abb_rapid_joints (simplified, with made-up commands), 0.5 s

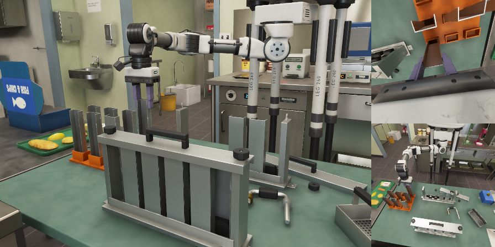R joints 59 94 -85 77 -87 96 12, 805 -206 181, 0 0 -100, 11 -99 0, 42. Torso joints 676. Base. Camera 1484 522 387, -75 -61 -27, -63 78 -3
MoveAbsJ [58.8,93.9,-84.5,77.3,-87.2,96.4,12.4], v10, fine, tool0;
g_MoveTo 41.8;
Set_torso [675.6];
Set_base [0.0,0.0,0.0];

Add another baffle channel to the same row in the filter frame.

MoveAbsJ [55.6,97.1,-82.2,75.4,-84.8,99.4,1.9], v100, fine, tool0;
g_MoveTo 32.0;
Set_base [-0.2,0.1,0.0];
